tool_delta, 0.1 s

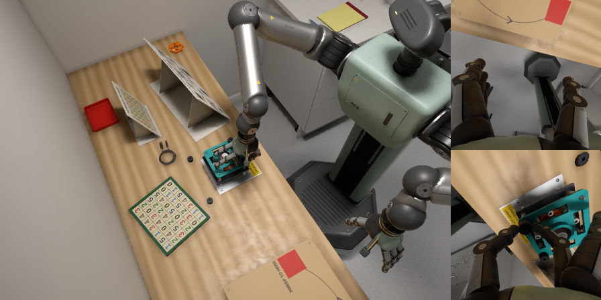R 29 1097 616, -5 100 -1, -99 -5 -9, 20, tips 0 -21 144, 23 103 128, 0 17 148, -23 103 128. L 368 944 257, 0 100 0, -61 0 80, 126, tips 0 76 145, 23 -74 147, 0 -74 147, -23 -74 147. Base. Camera 1222, -3 86 51, 100 4 0

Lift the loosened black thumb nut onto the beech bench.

R500501497500500500485t500506498i500500500m500493498r500500500 L500500500
